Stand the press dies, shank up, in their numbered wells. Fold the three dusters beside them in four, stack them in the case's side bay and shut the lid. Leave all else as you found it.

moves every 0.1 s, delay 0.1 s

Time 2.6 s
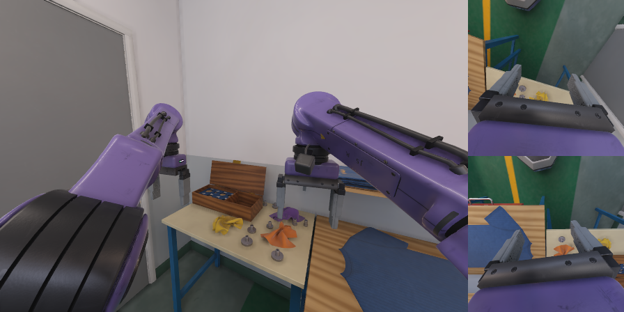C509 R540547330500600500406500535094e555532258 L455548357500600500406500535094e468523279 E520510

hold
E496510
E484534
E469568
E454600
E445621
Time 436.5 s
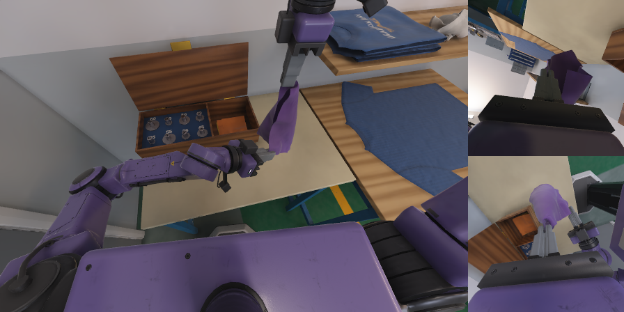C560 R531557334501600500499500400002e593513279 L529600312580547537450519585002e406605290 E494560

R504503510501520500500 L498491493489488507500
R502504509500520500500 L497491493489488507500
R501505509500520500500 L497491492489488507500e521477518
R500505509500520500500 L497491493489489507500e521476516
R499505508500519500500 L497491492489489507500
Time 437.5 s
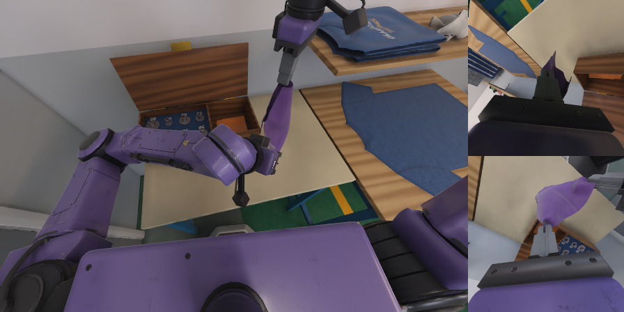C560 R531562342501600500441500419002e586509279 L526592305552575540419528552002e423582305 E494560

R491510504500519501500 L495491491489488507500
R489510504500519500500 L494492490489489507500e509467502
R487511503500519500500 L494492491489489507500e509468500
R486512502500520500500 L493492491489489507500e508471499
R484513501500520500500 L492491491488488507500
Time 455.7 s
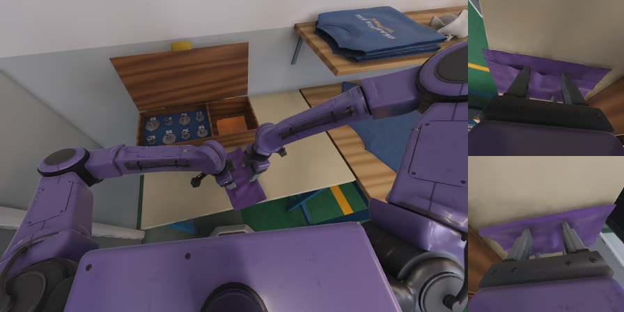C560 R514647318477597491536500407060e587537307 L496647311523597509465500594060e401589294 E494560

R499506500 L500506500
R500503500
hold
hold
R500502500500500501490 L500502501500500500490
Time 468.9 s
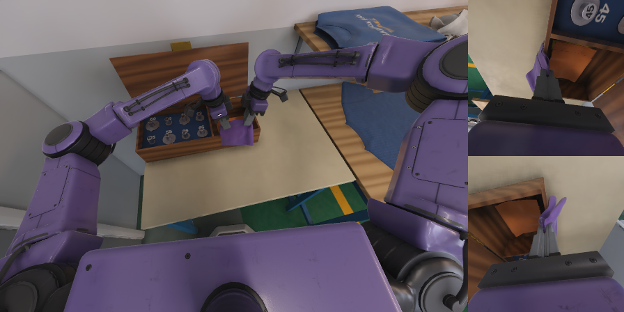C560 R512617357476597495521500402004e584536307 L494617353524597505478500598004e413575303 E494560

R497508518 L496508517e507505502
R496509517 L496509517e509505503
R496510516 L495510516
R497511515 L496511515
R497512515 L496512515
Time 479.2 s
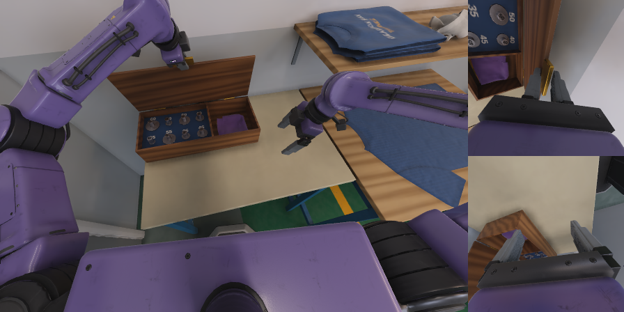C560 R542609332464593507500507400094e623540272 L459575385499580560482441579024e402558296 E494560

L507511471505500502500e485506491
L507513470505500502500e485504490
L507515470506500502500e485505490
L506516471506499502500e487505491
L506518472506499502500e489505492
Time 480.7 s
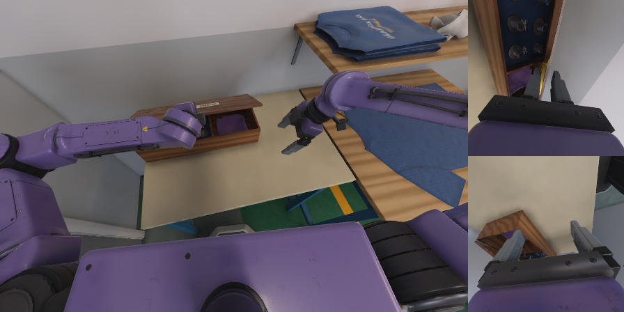C560 R542608332464593507500507400094e623540272 L466600351491560579487420559024e390568288 E494560

L503529488505500502500
L502528490504499501500e503517502
L502527492504499501500e503519502
L501524494504499501500
L501522496504500502500
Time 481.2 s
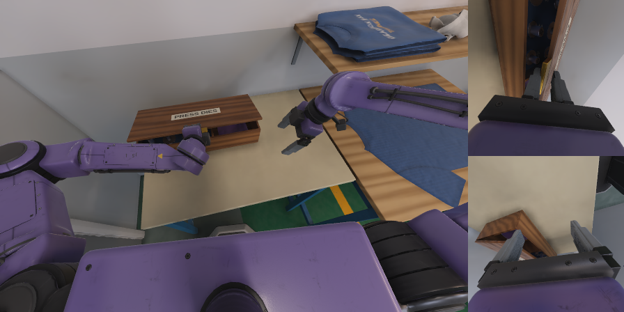C560 R542609332464593507500507400094e623540272 L468614345489553584488415552024e391576289 E494560

L501519497503500501500
L500516498502500501500
L500514498502500500500
L500512499502500501500
L500509499
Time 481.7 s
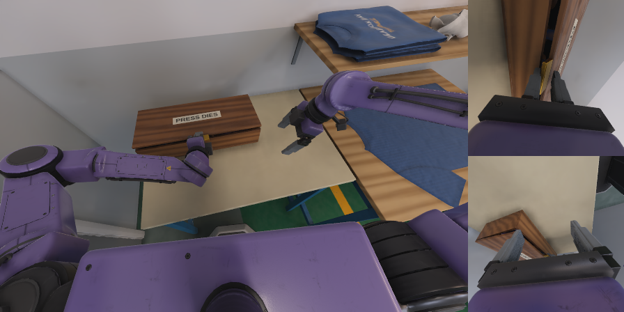C560 R542608332464593507500507400094e623540272 L468622344487549586489413548024e393580290 E494560

L500507500
L500506500501499500500
L500505500
L500504500
hold
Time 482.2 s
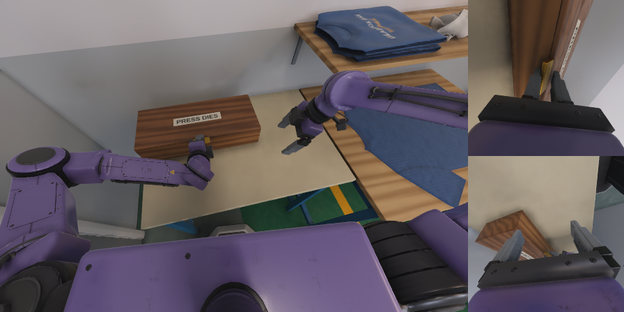C560 R542608332464593507500507400094e623540272 L468627344487547587489412546024e394582291 E494560

hold
hold
L500499497500500500514
L501497495500500500528
L502495491
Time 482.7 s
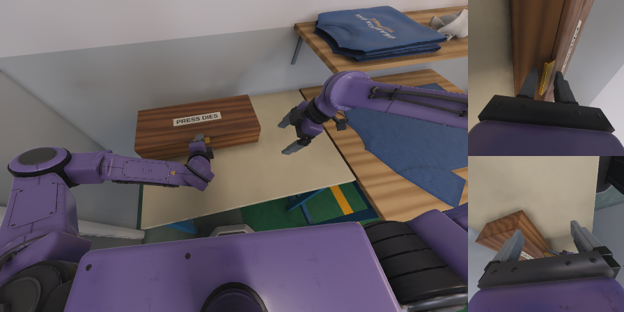C560 R542608332464593507500507400094e623540272 L468627344486547587490412546049e394582291 E494560

L503493487500500500512
L504491484499500500500e500505499
L504490482497500500505
L503490482493500498500
L503490482489500497506
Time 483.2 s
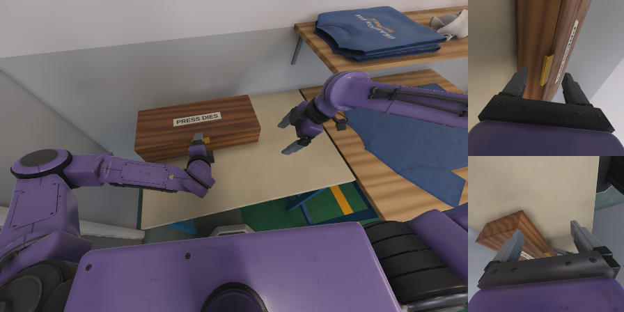C560 R542608332464593507500507400094e623540272 L469624338487548587490412547069e394584290 E494560

L503490481486500496500
L503489480484500496506
L503489479484500496500
L503489479484500496505e496491499
L503490479484500496500
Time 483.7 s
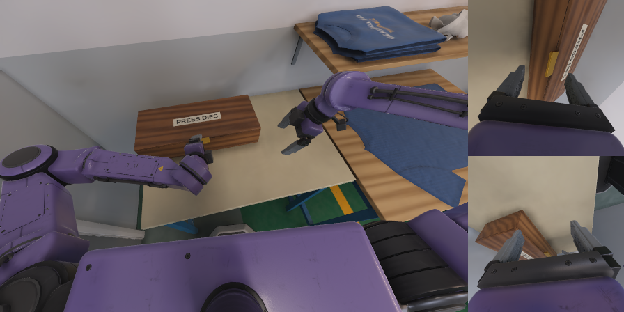C560 R542609332464593507500507400094e623540272 L471619329490566575485425564081e392580290 E494560

L503489479483500495506
L503489478484500495500
L503489479484500496500
L503491482487500497500
L502493488490500498500
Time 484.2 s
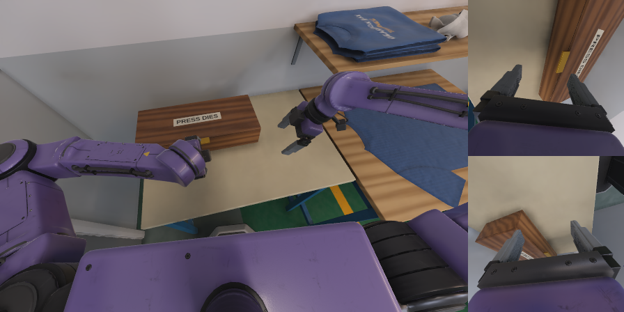C560 R542609332464593507500507400094e623540272 L472614318496584554480446582092e391574289 E494560

L501496493e500498500
hold
hold
hold
hold
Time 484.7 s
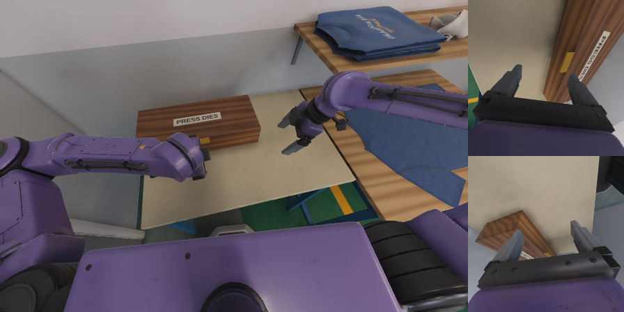C560 R542609332464593507500507400094e623540272 L473612316497587549480452585092e391572289 E494560

hold
hold
hold
hold
hold
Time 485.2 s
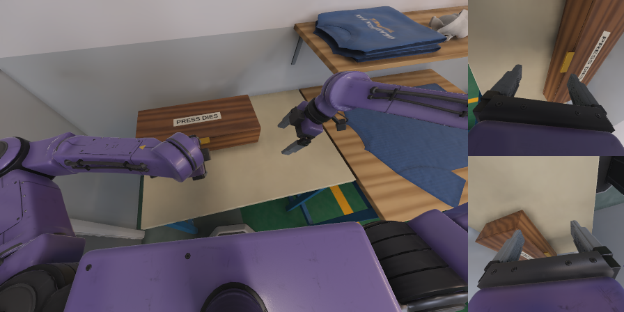C560 R542609332464593507500507400094e623540272 L473612316497587549480452585092e391572289 E494560

hold
hold
hold
hold
hold
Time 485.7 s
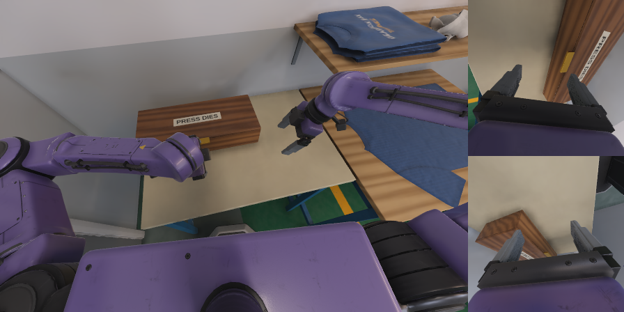C560 R542609332464593507500507400094e623540272 L473612316497587549480452585092e391572289 E494560

done
